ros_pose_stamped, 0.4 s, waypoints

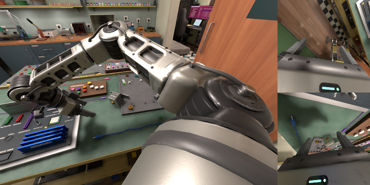R 452 -187 90, -11 -55 -83, 98 -20 0, 84. L 380 385 317, 0 0 -100, 0 -100 0, 110. Base. Head -55 40. Camera 89 -69 438, 44 -63 -64, -82 -57 0
right_pose: {position: {x: 0.4515, y: -0.1872, z: 0.0897}, orientation: {x: 0.740, y: 0.606, z: -0.225, w: 0.185}}
right_gripper: {position: 0.0838}
left_pose: {position: {x: 0.3803, y: 0.3846, z: 0.3173}, orientation: {x: 1.000, y: 0.001, z: 0.000, w: 0.001}}
left_gripper: {position: 0.1100}
base: {forward: 0.0000, left: 0.0000, turn_left: 0.000}
head: {pan: -0.958, tilt: 0.697}

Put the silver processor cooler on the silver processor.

right_pose: {position: {x: 0.4356, y: -0.2945, z: 0.0727}, orientation: {x: 0.612, y: 0.650, z: -0.309, w: 0.326}}
left_pose: {position: {x: 0.3805, y: 0.3845, z: 0.3170}, orientation: {x: 1.000, y: 0.001, z: 0.000, w: 0.000}}
